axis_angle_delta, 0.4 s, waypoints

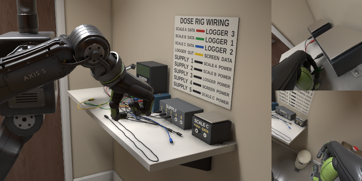R 280 -420 262, 0 23 -97, 96 26 6, 10, tips 18 29 106, 17 65 108, 6 43 74, -10 40 66, -21 39 60. L 429 662 30, 18 12 -98, 19 -98 -8, 0, tips 18 -37 106, 18 -56 108, 7 -45 63, -10 -43 56, -22 -42 51. Base. Camera 146 -1071 504, 21 94 -25, 98 -22 1

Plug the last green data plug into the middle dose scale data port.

right position: 0.0 0.0 0.0; rotation: 0.86 -0.50 -0.03 0.1; gripper: 1.0; thumb: 0.0 0.0 0.0; index: 0.0 0.0 -0.1; middle: 0.0 0.0 0.0; ring: 0.0 0.0 0.0; little: 0.0 0.0 0.0
left position: 1.6 0.5 -0.6; rotation: 0.57 -0.62 -0.54 0.2; thumb: 0.2 -2.2 -1.5; index: 0.6 2.4 -2.0; middle: 0.0 0.0 0.0; ring: 0.0 0.0 0.0; little: 0.0 0.0 0.0
base: 0.0 0.0 0.0
